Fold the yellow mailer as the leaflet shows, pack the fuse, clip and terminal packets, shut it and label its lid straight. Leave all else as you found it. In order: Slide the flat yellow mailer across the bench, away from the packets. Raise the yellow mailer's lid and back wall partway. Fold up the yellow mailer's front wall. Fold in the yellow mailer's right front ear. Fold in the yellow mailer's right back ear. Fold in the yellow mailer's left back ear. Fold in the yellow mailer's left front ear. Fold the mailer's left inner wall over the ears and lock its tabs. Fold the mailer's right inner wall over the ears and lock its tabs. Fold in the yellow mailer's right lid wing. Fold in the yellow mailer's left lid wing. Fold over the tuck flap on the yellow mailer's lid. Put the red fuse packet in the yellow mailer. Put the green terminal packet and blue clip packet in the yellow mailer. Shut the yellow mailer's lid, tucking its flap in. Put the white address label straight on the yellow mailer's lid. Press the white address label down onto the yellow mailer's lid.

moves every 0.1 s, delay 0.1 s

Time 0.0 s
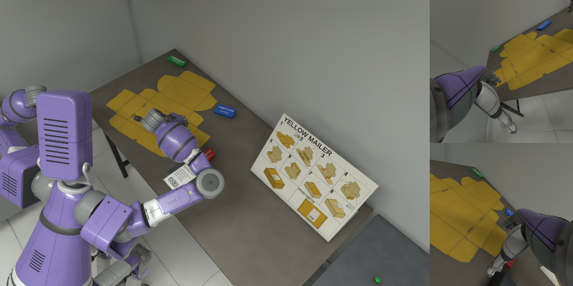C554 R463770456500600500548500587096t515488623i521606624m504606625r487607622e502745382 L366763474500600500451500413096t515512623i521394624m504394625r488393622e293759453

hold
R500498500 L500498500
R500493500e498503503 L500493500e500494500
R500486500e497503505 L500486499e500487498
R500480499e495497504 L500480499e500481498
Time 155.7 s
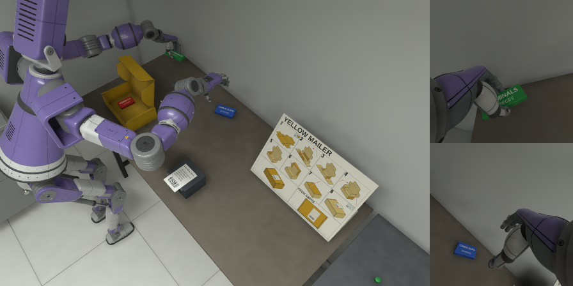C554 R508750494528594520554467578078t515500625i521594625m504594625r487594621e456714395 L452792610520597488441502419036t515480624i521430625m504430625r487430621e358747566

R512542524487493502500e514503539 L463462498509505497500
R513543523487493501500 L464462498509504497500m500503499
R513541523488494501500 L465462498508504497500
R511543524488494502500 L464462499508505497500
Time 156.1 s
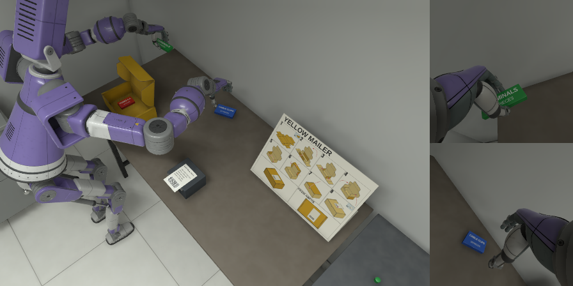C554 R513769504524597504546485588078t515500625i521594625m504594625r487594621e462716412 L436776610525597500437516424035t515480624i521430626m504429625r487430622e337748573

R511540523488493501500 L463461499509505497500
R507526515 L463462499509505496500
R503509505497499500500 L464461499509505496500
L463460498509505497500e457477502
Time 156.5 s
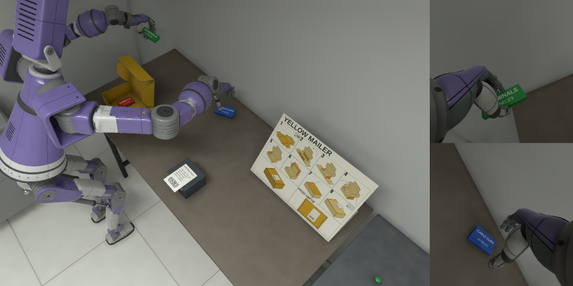C554 R517784512522597491538500592078t515500625i521594625m504594625r487594621e464721430 L422760610530595511433529431035t515480624i521430626m504429625r487430622e319743577

L464462498508504497500e458474500
L465463500508504497500
L465463500509505497500
L466464499509505497500
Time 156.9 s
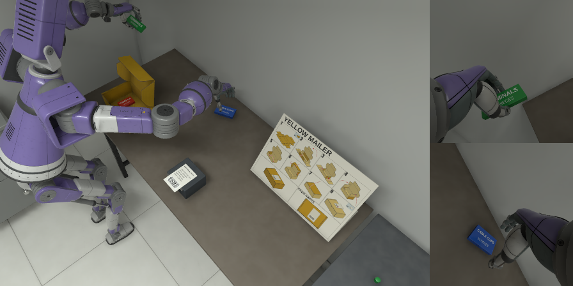C554 R517784512522597490538500592078t515500625i521594625m504594625r487594621e464721430 L406743610535591521431541440035t515480624i521430626m504429625r487430622e301733577

L469468499507504497500
L480477499505502498500
L491489500
hold
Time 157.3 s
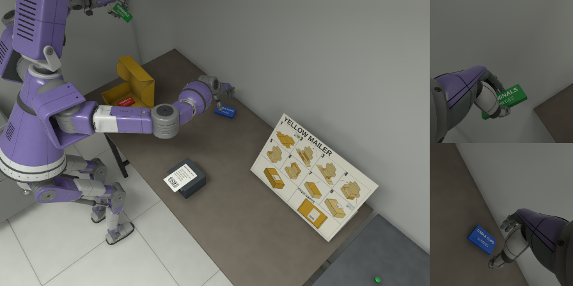C554 R517784512522597491538500592078t515500625i521594625m504594625r487594621e464721430 L394730610540587529430550449035t515480624i521430626m504429625r487430622e286721572

L499500501
hold
hold
R499513507
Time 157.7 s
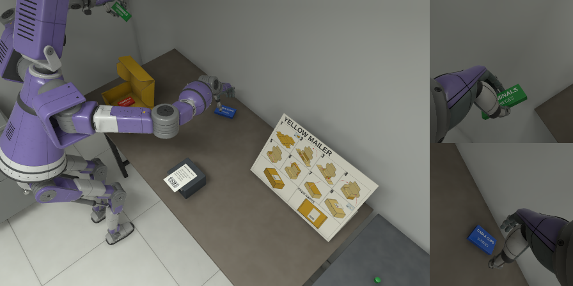C554 R517784512522597491538500592078t515500625i521594625m504594625r487594621e464721430 L394730610540587529430550449035t515480624i521430626m504429625r487430622e285720572

R499526514
R498532517e497513522
R500530515
R502529508
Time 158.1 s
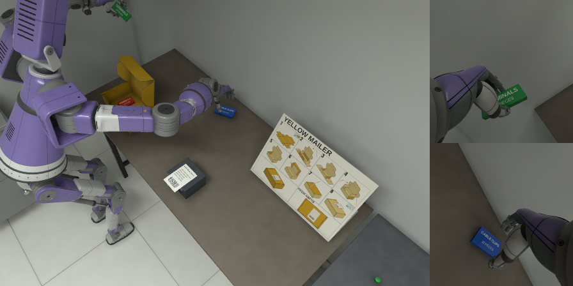C554 R517793517522597490538500592078t515500625i521594625m504594625r487594621e463725436 L394730610540587529430550449035t515480624i521430626m504429625r487430622e285720572

R504527501
R505522498
R504516498
R502508499
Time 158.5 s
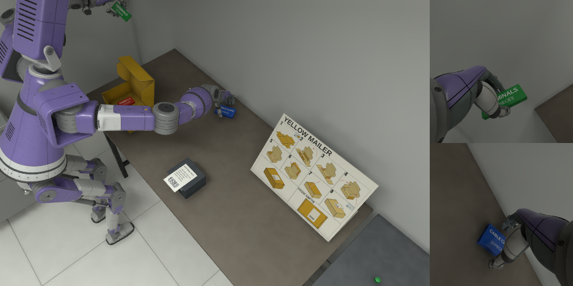C554 R518803518522597490539500592078t515500625i521594625m504594625r487594621e462731442 L394730610540587529430550449035t515480624i521430626m504429625r487430622e285720572

R501504500
hold
hold
hold
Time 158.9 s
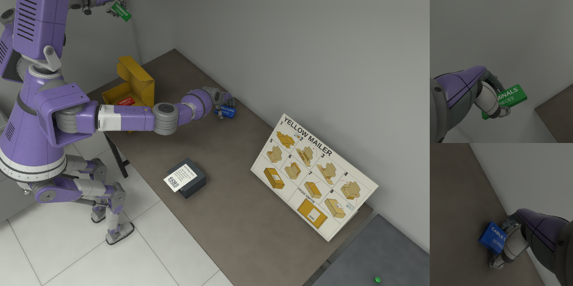C554 R519806518522597491538500592078t515500625i521594625m504594625r487594621e461733443 L394730610540587529430550449035t515480624i521430626m504429625r487430622e285720572

Rt500503500i500494500m500495500r500494500
hold
Rm500495500r500494500
Rt500503500i501494501m500495500r500494500
Ri501494501m500495500r500494500
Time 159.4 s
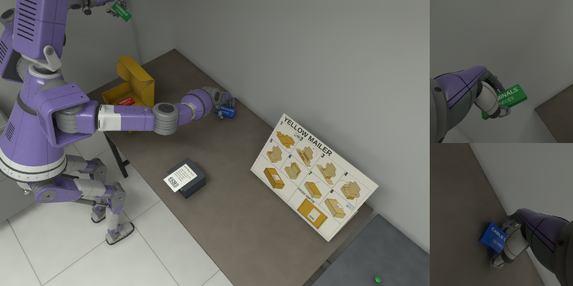C554 R519806518522597491538500592071t515503625i520589625m504589625r488588621e461733443 L394730610540587529430550449035t515480624i521430626m504429625r487430622e285720572

Rt500503500i500494500m500495500r500495500
Rt500503500i500496500m500495500r500495500 Lt499488498r500502499
Ri500496500m500495500r500495500
Rt500503500i500495500m500495500r500495500
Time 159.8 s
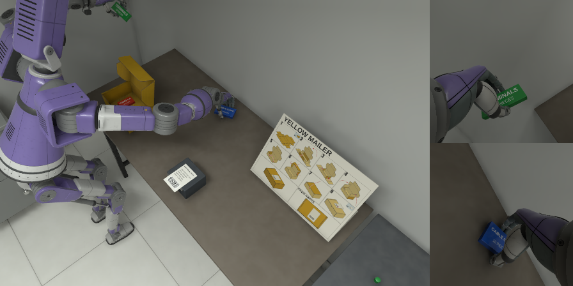C554 R519806518522597491539500592062t515506625i521585625m504582625r488581621e461733443 L394730610540587529430550449035t515480624i521430626m504430625r487430621e285720572

Rt500503500m500495500r500495500
Rt500503500m500495500r500495500
Rt500503500i500495500m500495500r500496500
Rt500504500m500498500r500496500
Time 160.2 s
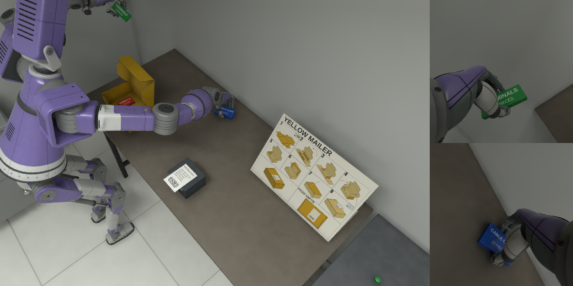C554 R519806518523597491539500592055t515509625i521582625m504577626r488575621e461733443 L394730610540587529430550449035t515480624i521430626m504430625r487430621e285720572

Rt500499500i500495500m500500499r500496500
Ri501495500r500499500
Ri501495500r500501500
Ri500495500
Ri500494500
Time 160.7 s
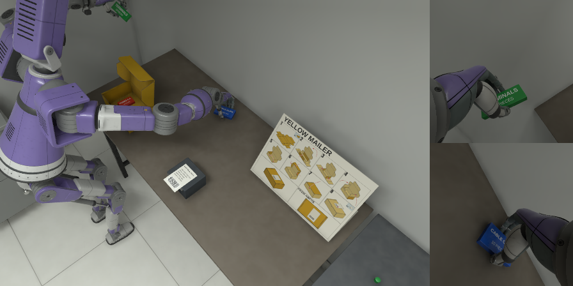C554 R519806518523597491539500592054t516508625i521578626m504577625r487573621e461732443 L394730610540587529430550449035t515480624i521430626m504430625r487430621e285720572

Rm500501501
Ri500497500
Rt500505499m500499500
Rt500510499i500495499m500498499r500499500
Rt500513499i500493498m500497499
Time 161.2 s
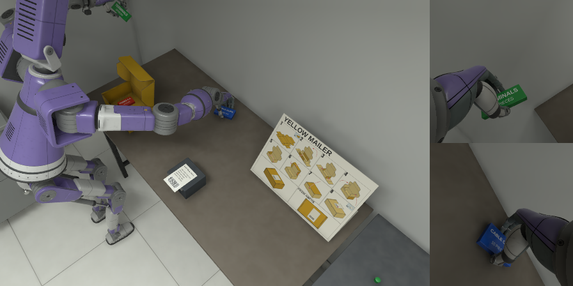C554 R519806518523597491539500592053t515508624i521576626m504577625r487574621e461732443 L393730610540587529430550449035t515480624i521430626m504430625r487430621e285720572

Rt500511500
Rt500512499i500489498m500495499r500499500
hold
R500495499
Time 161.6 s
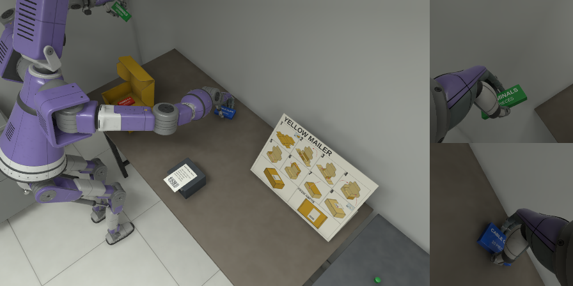C554 R519806518523597491539500592050t515510624i521576625m504576625r487574621e461733443 L394730610540587529430550449035t515480624i521430626m504430625r487430621e285720572

R500485499t501512499i500491499m500496500r500499500
R500475500
R500472501 L500499500
R497468495503501500500e505480481 Lt501488498r501501500
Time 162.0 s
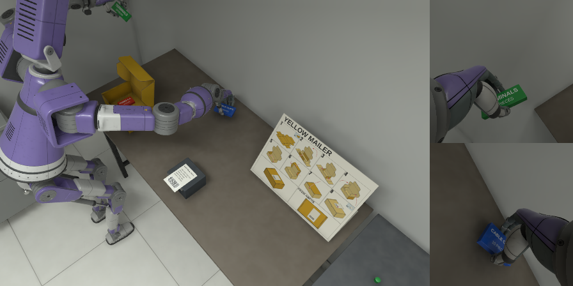C554 R519799518523597490539500592050t515510624i521575625m504575625r487573621e462730441 L394730610540587529430550449035t515480624i521430626m504430625r487430621e285720572

R493462486507503499500
R490457477510505499500
R488456475511506499500
R488455476511506499500
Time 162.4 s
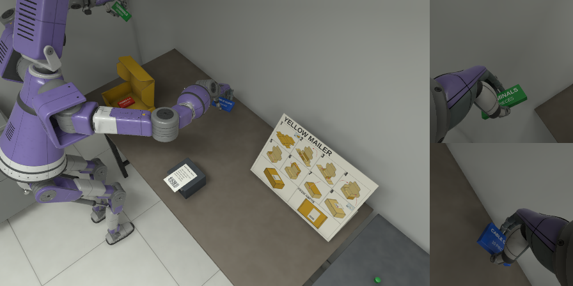C554 R516783512524597500543490590050t515510624i521575625m504575625r487573621e464722427 L394729610540587529430550449035t515480624i521430626m504430625r488430621e285720572

R487456477511506499500
R488455477511506498500
R488457476511506499500
R488456476511506499500e487489464
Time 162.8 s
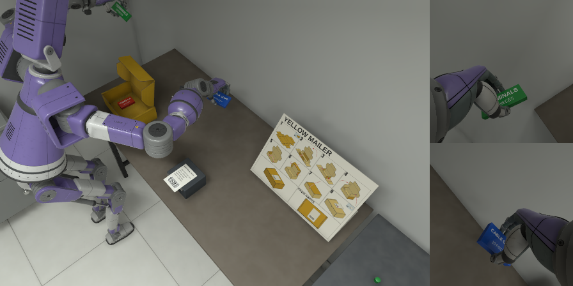C554 R511764503527595513550474583050t515510624i521575625m504575625r487573621e461717408 L394729610540587529430550449035t515480624i521430626m504430625r488430621e285720572

R487456476511506499500
R487456477511506499500
R488456476511506498500
R488457477511505498500
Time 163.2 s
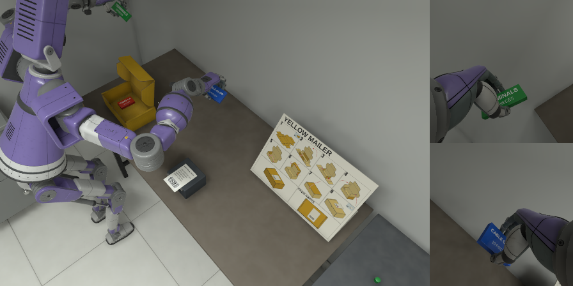C554 R506748494530592524556462574050t515510624i521575625m504575625r487573621e454714393 L394729610540587529430550449035t515480624i521430626m504430625r488430621e285720572

R489460478510505499500
R491469483508504500500
R495482490504503500500
R498494497501501500500
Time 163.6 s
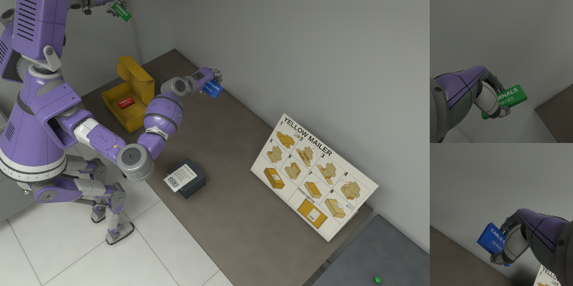C554 R501731486535587535560451563050t515510624i521575625m504575625r487573621e447712382 L394729610540587529430550449035t515480624i521430626m504430625r488430621e285720572

R500498500
hold
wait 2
B497500500
B488501500
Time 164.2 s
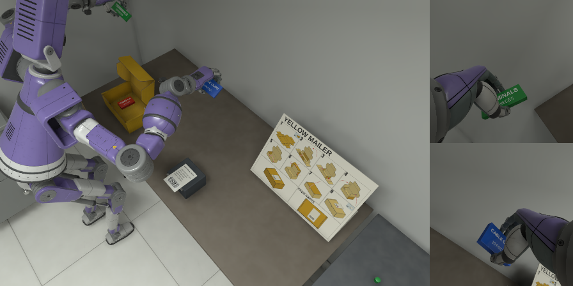C554 R501729485535587536561450562050t515510624i521575625m504575625r487573621e447712382 L394729610540587529430550449035t515480624i521430626m504430625r488430621e285720572

B475502500
B461504499
R496497497501500499500 B450505499
R497498498 B443505499
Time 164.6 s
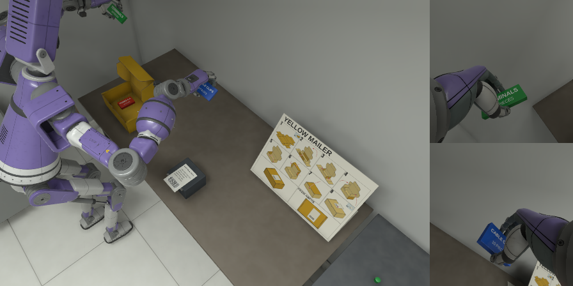C554 R496730481535587535561451562050t515510624i521575625m504575625r487573621e439712376 L389730607540587529430549449035t515480624i521430626m504430625r488430621e278720567

B439505500
B435506499
B437506499
B441506499
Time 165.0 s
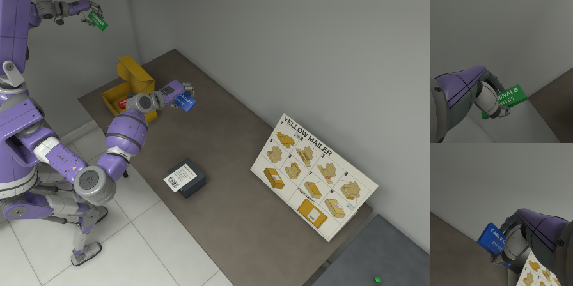C554 R473730464535586536560450562050t515510624i521575625m504575625r487573621e418712361 L366730590540587529430550449035t515480624i521430626m504430625r488430621e257720552

Rt502513500m500496499r500499500 B449505500
B459504500
B470502500
B483501499
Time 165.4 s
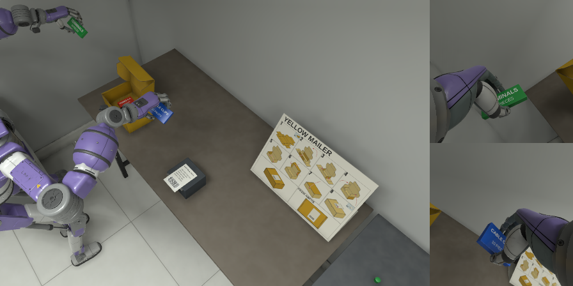C554 R455729452536586536560449561050t516510624i521575625m504575625r487572621e399712348 L348729578541587529430550450035t515480624i521430626m504430625r488430621e239720539

hold
hold
hold
hold
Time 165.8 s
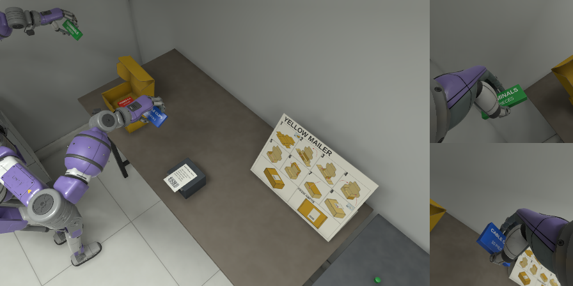C554 R451730448536586536561450561050t517510625i521575625m504575625r487572621e396712345 L344729574541587529429550450035t515480624i521430626m504430625r488430621e235720537

Lt502488498m501504499r499501500
hold
Rt500513499r500499500
hold
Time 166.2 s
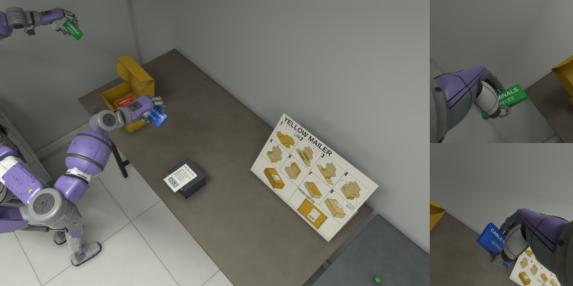C554 R451730448535586536561450561050t517510625i521575625m504575625r487572621e396712345 L344729574541587529429550450035t516480624i521430626m504430625r487430622e236720537

hold
R488511515496501502500
R476522531493503503500
R469528540491503504500
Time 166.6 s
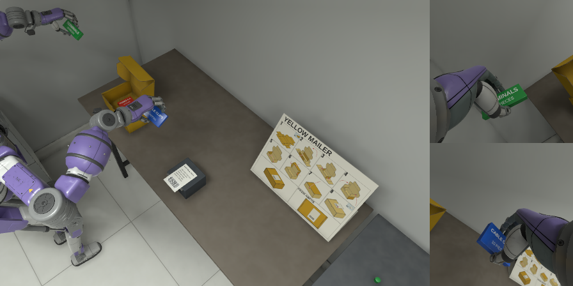C554 R449731450535587534562451562050t516510625i521575625m504575625r487571621e397712347 L344729574541587529429550450035t516480624i521430626m504430625r487430622e236720537

R470527538491503504500
R470528537490503504500 Lt499488498m500503499
R471528537491503504500e521502551
R471528537491503504500e517501554
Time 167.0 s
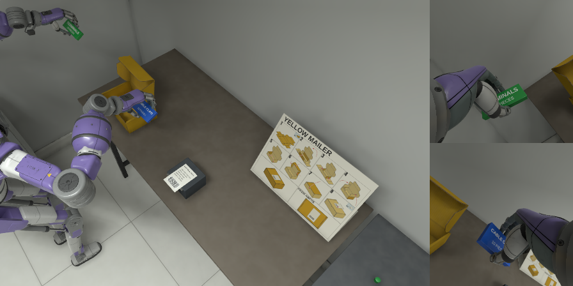C554 R437743466531593521567463565050t516510625i521575625m504575625r487571621e407714364 L344729574540587529429550450035t516480624i521430626m504430625r487430622e236720537

R471528537491503503500e513503557
R471529536491503504500e509506557
R472532535491503504500t499513499r500499500e504509559
R473530535491503504500e500509556
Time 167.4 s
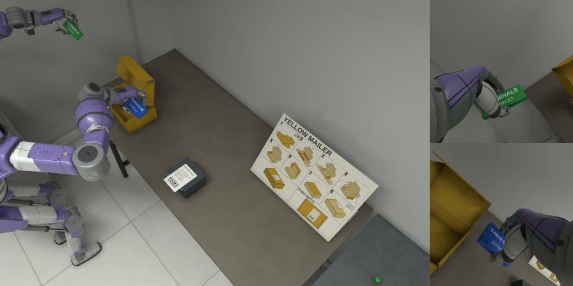C554 R424756481526596507572476565050t516510625i521575625m504575625r487571621e413715388 L344730574540587529429550450035t515480624i521430626m504430625r487430622e236720537

R473530536491502504500e495510557
R473533534491503504500e491513554
R474535533491503504500e487514551
R477536529492503503500e484516546
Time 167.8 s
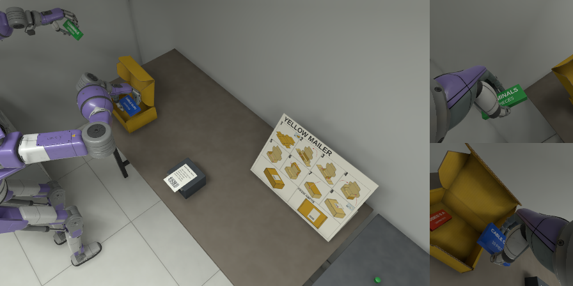C554 R413769495520598492576489565050t515510625i521575625m504575625r487571621e412720412 L344730574540587529429550450035t515480624i521430626m504430625r487430622e236721537

R483534522493502503500e484516536
R489525514495501502500e489512522
R495511506498501501500
R499504501
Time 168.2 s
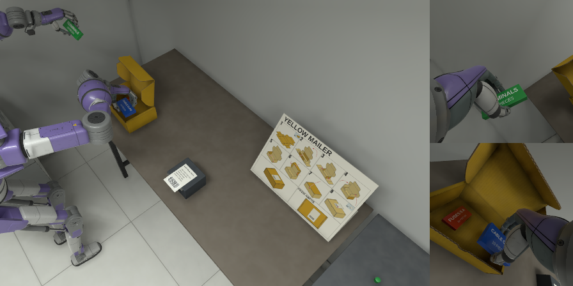C554 R405783505515597481578500563050t515510625i521575625m504575625r487571621e405726428 L344730574540587529429550450035t515480624i521430626m504430625r487430622e236720537

hold
hold
hold
hold
R509516507
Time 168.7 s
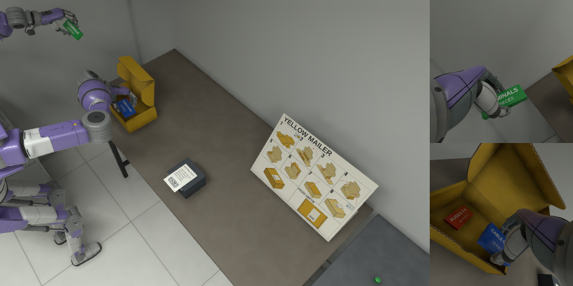C554 R404784505515597481578500562050t515510625i521575625m504575625r487571621e405727428 L344729574541587529429550450035t515480624i521430626m504430625r487430622e236720537

R517533514
R516543513
R510541508e491518507
R504533503
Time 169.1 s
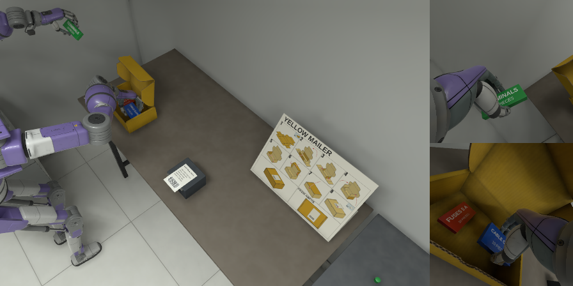C554 R410797509515597481578501562050t515510625i521575625m504575625r487571621e402732431 L344730574540587529429550450035t515480624i521430626m504430625r487430622e236720537

R501523501
R500512500
R500505500
hold
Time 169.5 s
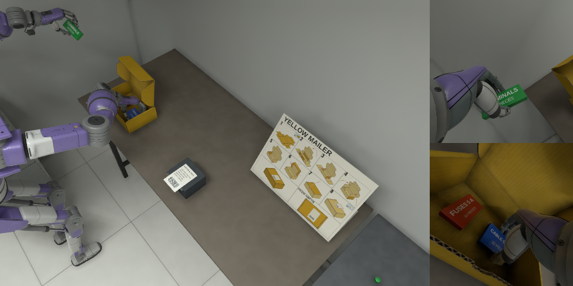C554 R410805510515597481578500562050t515510625i521575625m504575625r487571621e400737432 L344729574541587529429550450035t515480624i521430626m504430625r487430622e236720537

hold
R500500500500500500500
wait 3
Rt501511499i499493499
Rt500505500i500497500m500498500
Rt500499500i500501500m500501500r500501500
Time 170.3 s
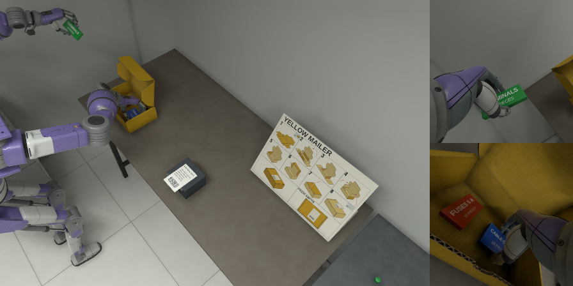C554 R410805510516597481578500562050t515510625i521575625m504575625r487571621e400737432 L344729574541587529429550450035t515480624i521430626m504430625r487430622e236720537

Rt500499500
Rt500498500i500502500m500502500r500503500
Rt500498500i500502500m500502500r500503500
Rt500496500i500505500m500505500r500506500
Rt500493500i500514500m500513500r500516500
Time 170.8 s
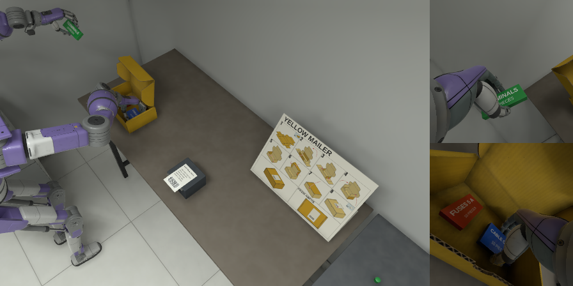C554 R410805510516597481578500562055t515507625i521577626m504577625r487573621e400737432 L344729574541587529429550450035t515480624i521430626m504430625r487430622e236720537

Rt500496500r500515500
Rt500499500i500508500r500511500
Rt500502500
Ri500499500
